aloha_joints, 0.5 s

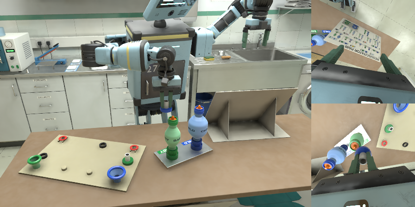R joints 112 29 -94 93 100 -91 -106, 479 -124 273, 0 0 -100, -18 -98 0, 21. L joints 8 130 22 104 133 -95 25, 339 391 462, 0 0 -100, 0 100 0, 110. Torso joints 505. Base. Camera 1298 -424 700, -86 27 -43, 30 95 -1
[0.134, 2.262, 0.389, 1.824, 2.317, -1.650, 0.443, 1.00, 1.963, 0.502, -1.636, 1.616, 1.753, -1.595, -1.848, 0.19, 0.505, 0.000, 0.000, 0.000]

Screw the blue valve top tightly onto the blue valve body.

[0.147, 2.261, 0.391, 1.823, 2.319, -1.657, 0.444, 1.00, 1.976, 0.168, -1.595, 1.388, 1.774, -1.617, -2.309, 0.00, 0.503, 0.000, 0.000, 0.000]
